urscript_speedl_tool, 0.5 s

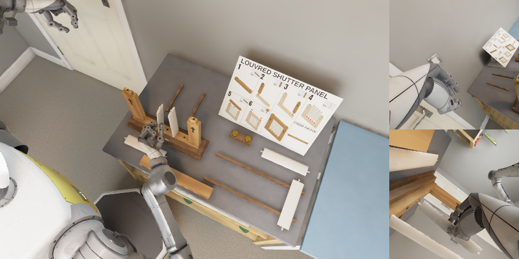R -162 920 440, 33 0 95, -95 0 33, 2, tips 17 39 134, 25 58 135, 6 56 136, -11 42 62. L -439 655 694, 20 98 9, -80 21 -57, 15, tips 16 -33 134, 25 -64 136, 6 -64 135, -11 -41 63. Base. Camera 1100, -2 91 42, 100 2 0

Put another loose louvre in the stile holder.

speedl(in_tool([0.024, -0.008, 0.043, 0.03, -0.04, -0.21]), a=5) # right
rq_move(255) # right
set_thumb([0.000, 0.000, 0.000]) # right
set_index([0.000, 0.000, 0.000]) # right
set_middle([0.000, 0.000, 0.000]) # right
set_ring([0.000, 0.000, 0.000]) # right
speedl(in_tool([0.000, -0.001, 0.000, 0.00, 0.00, 0.00]), a=5) # left
rq_move(218) # left
set_thumb([0.000, 0.000, 0.000]) # left
set_index([0.000, 0.000, 0.000]) # left
set_middle([0.000, 0.000, 0.000]) # left
set_ring([0.000, 0.000, 0.000]) # left
set_base([0.000, 0.000, 0.000])
